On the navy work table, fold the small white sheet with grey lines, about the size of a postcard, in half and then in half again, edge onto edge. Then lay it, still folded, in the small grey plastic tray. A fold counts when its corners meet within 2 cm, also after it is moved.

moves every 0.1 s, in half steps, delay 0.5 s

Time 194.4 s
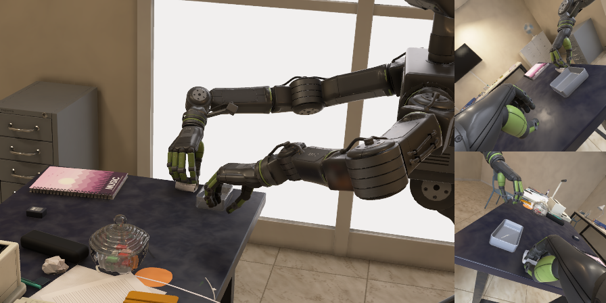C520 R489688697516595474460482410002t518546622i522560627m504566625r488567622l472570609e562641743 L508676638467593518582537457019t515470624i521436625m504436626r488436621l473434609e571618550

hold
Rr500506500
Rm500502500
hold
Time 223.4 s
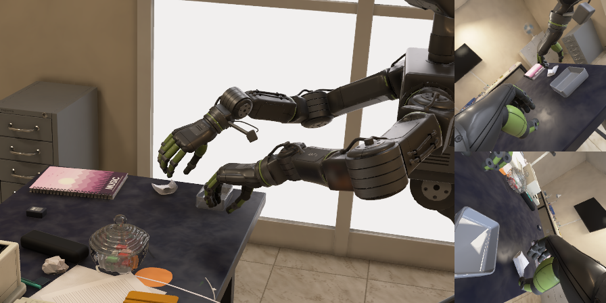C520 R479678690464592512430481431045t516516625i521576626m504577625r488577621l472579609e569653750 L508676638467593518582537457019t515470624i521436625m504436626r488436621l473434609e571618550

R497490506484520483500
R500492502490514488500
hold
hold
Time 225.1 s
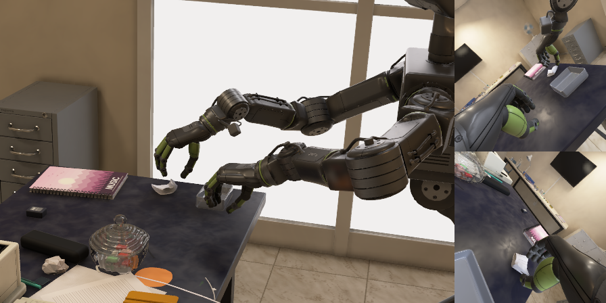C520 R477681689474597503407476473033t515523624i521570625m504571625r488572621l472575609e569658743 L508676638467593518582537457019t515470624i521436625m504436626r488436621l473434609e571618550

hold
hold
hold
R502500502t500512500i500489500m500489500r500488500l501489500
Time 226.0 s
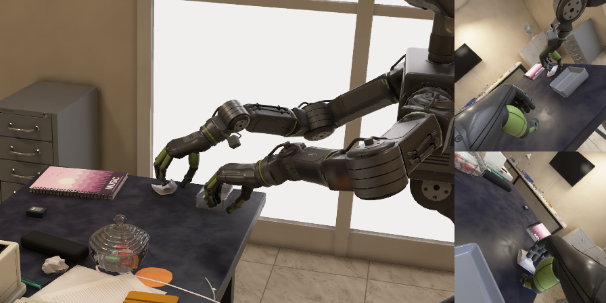C520 R477686689474597503407476473030t515524625i521569625m504570625r488570622l472572610e570660743 L508676638467593518582537457019t515470624i521436625m504436626r488436621l473434609e571618550

Rt500504499i500496499m500497500
Rt500505499i500496499m500497500
Rt501506498i500496499r500499500l501498499
Rm500498499r500499500
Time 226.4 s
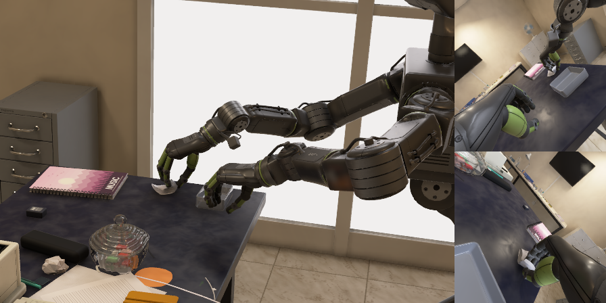C520 R477686689474597503407476473010t515535624i521559625m504561625r488558622l472560610e570660743 L508676638467593518582537457019t515470624i521436625m504436626r488436621l473434609e571618550

Rt500504499
Ri500497499
Rr500499500
Rl500499500
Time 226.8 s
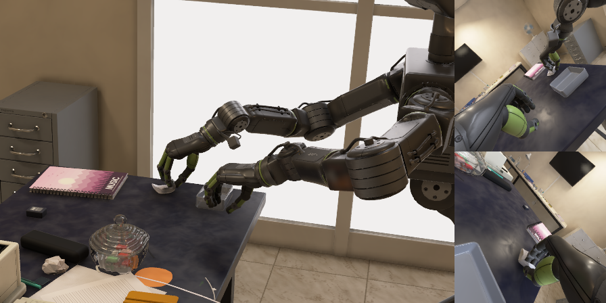C520 R477686689474597503407476473001t516540623i521556625m504557625r488554622l473555609e570660743 L508676638467593518582537457019t515470624i521436625m504436626r488436621l473434609e571618550

R504496501m500498500r500498500
R504490501
R502484500
R502472500
R504462499500498502500
R510456498500486502500
R519456495500474500500
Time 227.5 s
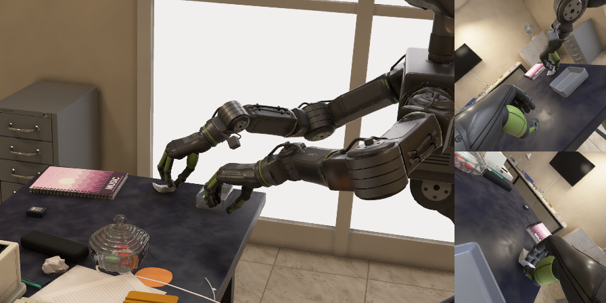C520 R477686689474597503407476473001t515540623i521556625m504557625r488553622l473554609e570660743 L508676638467593518582537457019t515470624i521436625m504436626r488436621l473434609e571618550

R530466488500468500500t500503499e499484530
R539476482500466500500
R548486479498466500500
R552490476498466500500
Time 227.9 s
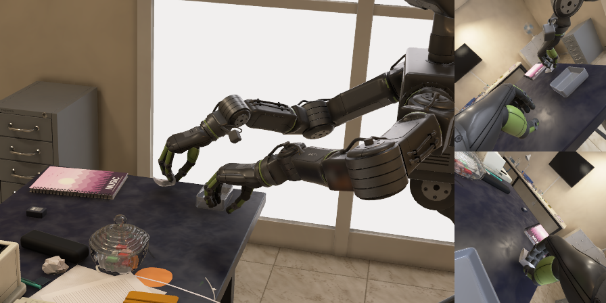C520 R477680689473596503407475471001t515540623i521556625m504556625r487552622l473554609e569658744 L508676638467593518582537457019t515470624i521436625m504436626r488436621l473434609e571618550

R555496474500466500500
R553498474500466500500
R550502477500466500500
R548504479500466500500
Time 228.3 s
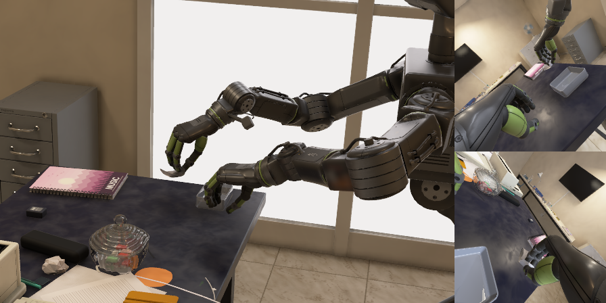C520 R484674686473596497417475450001t515540623i521555625m504556625r488552622l473554609e570656750 L508676638467593518582537457019t515470624i521436625m504436626r488436621l473434609e571618550

R541506482498466498500
R530506486498468498500
R522506491500466500500
R515502494500468500500
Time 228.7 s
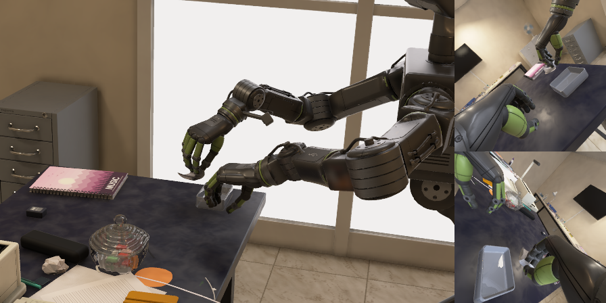C520 R495674680475596490432475431001t515540623i521555625m504556625r487552622l473554609e573657755 L508676638467593518582537457019t515470624i521436625m504436626r488436621l473434609e571618550

R509498497498480500500
hold
hold
R508512503506498511500
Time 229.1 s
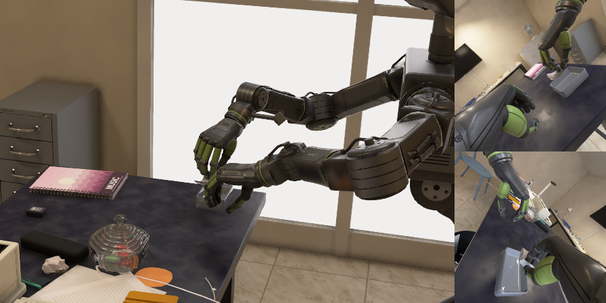C520 R503675676478596485451475417001t515540623i521555625m504556625r487552622l473554609e574657756 L508676638467593518582537457019t515470624i521436625m504436626r488436621l473434609e571618550

R511524506511494522500
R509530505507496517500
R503528505503498507500
R502528502
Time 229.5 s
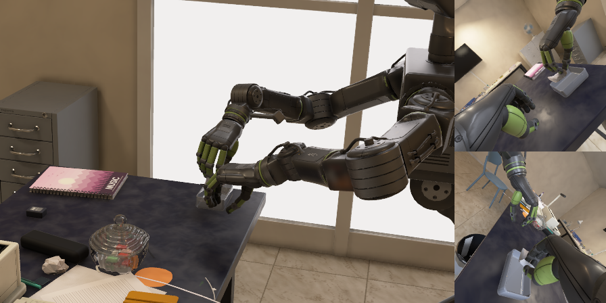C520 R504676675480596482461475411001t515540623i521555625m504556625r487552622l473554609e573657756 L508676638467593518582537457019t515470624i521436625m504436626r488436621l473434609e571618550

R500522500
R502516500
R502510500
R502506502
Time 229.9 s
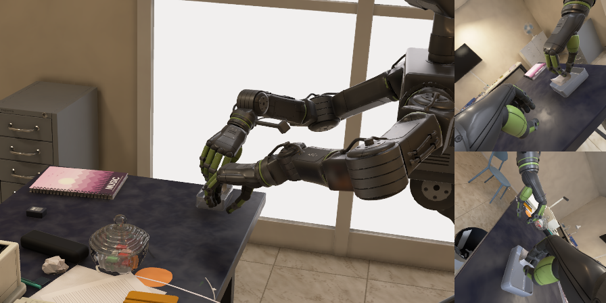C520 R505681676471595486466476409001t515540623i521555625m504556625r487552622l473554609e576660758 L508676638467593518582537457019t515470624i521436625m504436626r488436621l473434609e571618550

hold
hold
R502500500
Rt500498500i500501500m500503500r500504500l499504501
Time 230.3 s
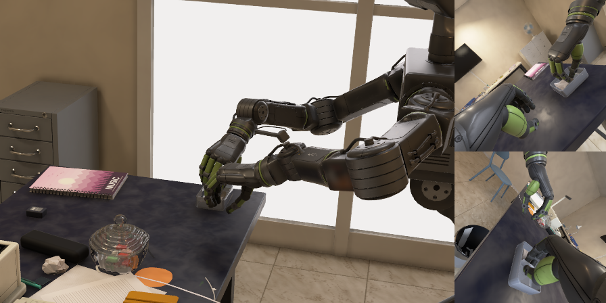C520 R505686676471595486467476409001t515540623i521555625m504556625r487552622l473554609e577661757 L508676638467593518582537457019t515470624i521436625m504436626r488436621l473434609e571618550

Rt500491501i500508501m500508501r500507499l500508501
R502498502t500486502i500512501m500511501r500511500l500511500
Rt500488501i500511500m500509500r500508499
Rt500491501i500506500m500505500r500509500l501508500
Rt500493500r500507500l500507500
Rt500494500
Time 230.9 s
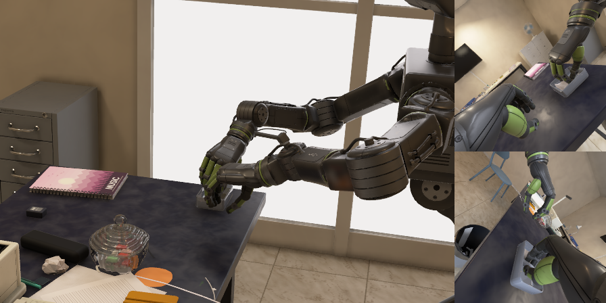C520 R505687676471595486467476409006t515537623i521557625m504559625r488556622l472558610e577662757 L508676638467593518582537457019t515470624i521436625m504436626r488436621l473434609e571618550

Rt500494500r500502500
hold
hold
R502498500t501497501
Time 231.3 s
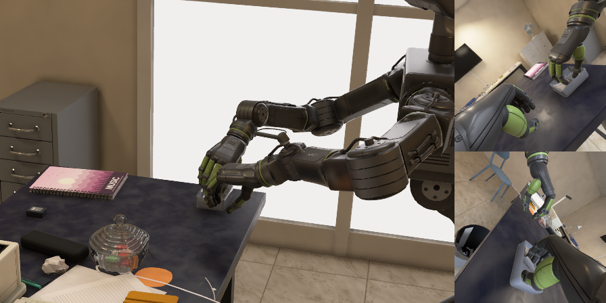C520 R505686676471595486467476409025t515528624i521568625m504568625r487566621l473568609e577662757 L508676638467593518582537457019t515470624i521436625m504436626r488436621l473434609e571618550

hold
Rt501498501
R504496503
R504494503t501499501
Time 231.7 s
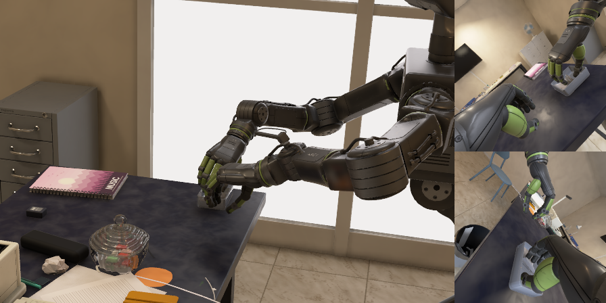C520 R505686676471595486467476409029t515524624i521568625m504568625r487569621l472571609e577661757 L508676638467593518582537457019t515470624i521436625m504436626r488436621l473434609e571618550

R502492502
R500488500t501501500
R502482500t500502500
R502470500t500502499
R502458500
R502448500
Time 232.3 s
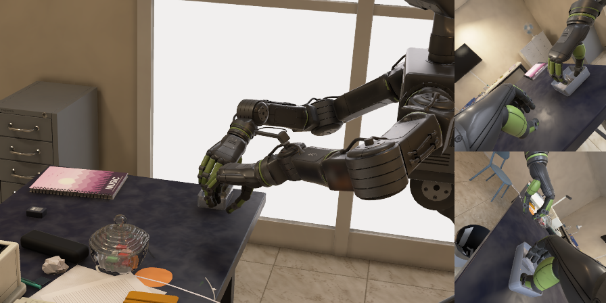C520 R505685676471595486467476409030t515523625i521568625m504568625r487569621l472571609e577661757 L508676638467593518582537457019t515470624i521436625m504436626r488436621l473434609e571618550

R500444502t499501500
R484446512
R464452525
R440464537
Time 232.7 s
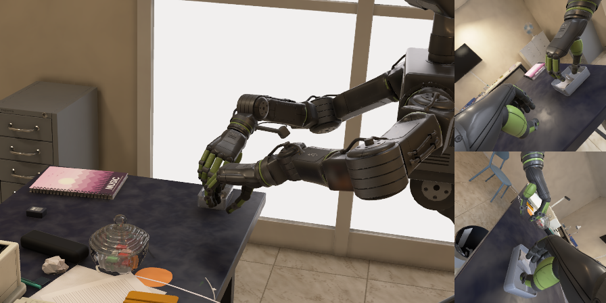C520 R505680676471595486467476409028t516525624i521568625m504568625r487569621l472571609e576659758 L508676638467593518582537457019t515470624i521436625m504436626r488436621l473434609e571618550

R426476545
R424486547
R433492540
R453496529
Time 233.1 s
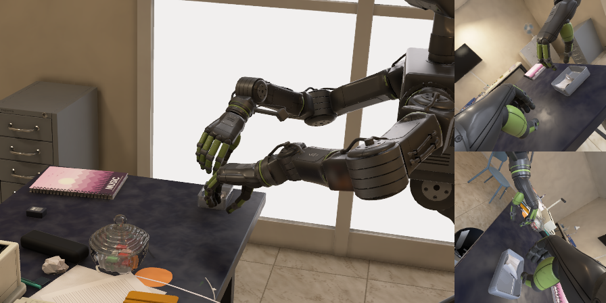C520 R501669678471595486467476409027t515526624i521568625m504568625r487569621l472571609e572653758 L508676637467593518582537457019t515470624i521436625m504436626r488436621l473434609e571618550

R473496520 L504496501
R488498510
hold
hold
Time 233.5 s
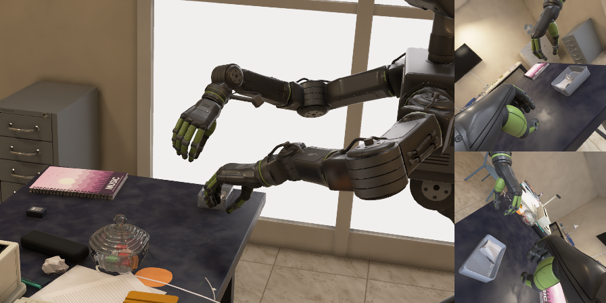C520 R485666687471595486467476409027t515526624i521568625m504568625r487569621l472571609e567646753 L508676638467593518582537457019t515470624i521436625m504436626r488436621l473434609e571618550

hold
hold
hold
hold
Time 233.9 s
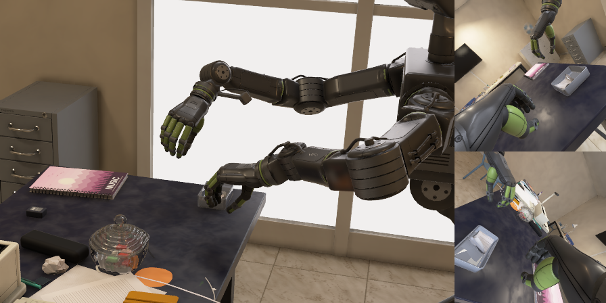C520 R481666690471595486467476409027t515526624i521568625m504568625r487569621l472571609e565644752 L509676638467593518582537457019t515470624i521436625m504436626r488436621l473434609e571618550

hold
hold
hold
hold
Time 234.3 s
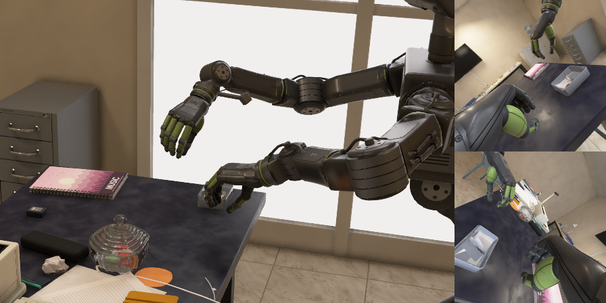C520 R481666690471595486466476409027t515526624i521568625m504568625r487569621l472571609e565644752 L508676638467593518582537457019t515470624i521436625m504436626r488436621l473434609e571618550

hold
hold
hold
hold
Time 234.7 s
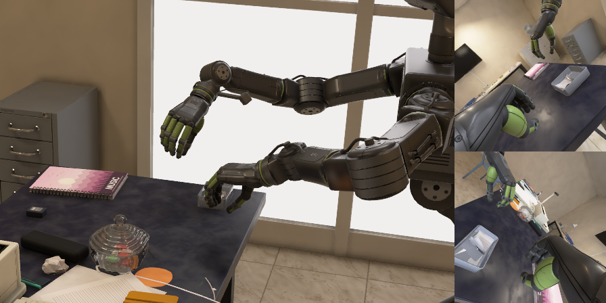C520 R481666690471595486466476409027t515526624i521568625m504568625r487569621l472571609e565644752 L508676638467593518582537457019t515470624i521436625m504436626r488436621l473434609e571618550

done
